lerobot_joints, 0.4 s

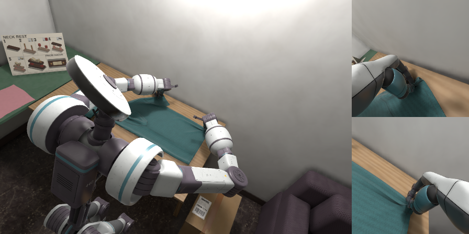R joints 78 46 -67 90 38 -56 49, 842 -255 826, 5 0 -100, 100 1 5, 0, tips 22 56 150, 31 67 154, 6 66 153. L joints 92 21 -83 56 36 -82 99, 942 222 799, 1 0 -100, -53 -85 -1, 0, tips 22 -52 150, 30 -71 153, 6 -69 153. Torso joints 478. Base. Camera -288 -416 2027, 65 24 -72, 48 -86 15
{"right_j1.pos": 77.8, "right_j2.pos": 46.1, "right_j3.pos": -67.4, "right_j4.pos": 89.7, "right_j5.pos": 37.8, "right_j6.pos": -56.5, "right_j7.pos": 48.8, "right_grip.pos": 0, "right_thumb_x.pos": 22.1, "right_thumb_y.pos": 55.7, "right_thumb_z.pos": 150.0, "right_index_x.pos": 31.1, "right_index_y.pos": 66.7, "right_index_z.pos": 153.5, "right_middle_x.pos": 5.8, "right_middle_y.pos": 66.3, "right_middle_z.pos": 152.9, "left_j1.pos": 91.6, "left_j2.pos": 21.4, "left_j3.pos": -82.6, "left_j4.pos": 55.9, "left_j5.pos": 35.8, "left_j6.pos": -82.1, "left_j7.pos": 99.5, "left_grip.pos": 0, "left_thumb_x.pos": 22.1, "left_thumb_y.pos": -51.9, "left_thumb_z.pos": 150.3, "left_index_x.pos": 29.6, "left_index_y.pos": -70.8, "left_index_z.pos": 153.5, "left_middle_x.pos": 6.0, "left_middle_y.pos": -69.2, "left_middle_z.pos": 152.8, "t1.pos": 478.1, "forward.pos": 0.0, "left.pos": 0.0, "turn_left.pos": 0.0}

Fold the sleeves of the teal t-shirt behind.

{"right_j1.pos": 77.9, "right_j2.pos": 46.1, "right_j3.pos": -67.4, "right_j4.pos": 89.6, "right_j5.pos": 37.8, "right_j6.pos": -56.5, "right_j7.pos": 48.8, "right_grip.pos": 0, "right_thumb_x.pos": 24.2, "right_thumb_y.pos": 73.7, "right_thumb_z.pos": 142.0, "right_index_x.pos": 29.3, "right_index_y.pos": 52.7, "right_index_z.pos": 146.6, "right_middle_x.pos": 6.3, "right_middle_y.pos": 60.4, "right_middle_z.pos": 150.0, "left_j1.pos": 91.6, "left_j2.pos": 21.4, "left_j3.pos": -82.5, "left_j4.pos": 55.9, "left_j5.pos": 36.2, "left_j6.pos": -82.1, "left_j7.pos": 99.0, "left_grip.pos": 0, "left_thumb_x.pos": 24.0, "left_thumb_y.pos": -71.5, "left_thumb_z.pos": 142.6, "left_index_x.pos": 29.1, "left_index_y.pos": -53.4, "left_index_z.pos": 146.9, "left_middle_x.pos": 6.1, "left_middle_y.pos": -62.2, "left_middle_z.pos": 149.9, "t1.pos": 477.8, "forward.pos": -0.1, "left.pos": 0.0, "turn_left.pos": 0.0}
